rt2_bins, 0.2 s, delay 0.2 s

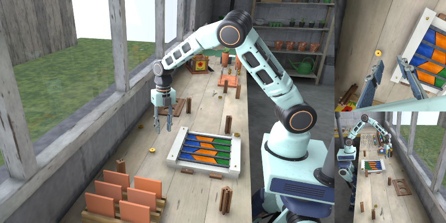R 529 -105 130, 0 0 -100, -79 -62 0, 42. Base. Camera 246 888 708, 23 -87 -43, -96 -26 1

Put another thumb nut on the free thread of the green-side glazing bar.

0 138 133 105 128 127 144 177 128 128 128
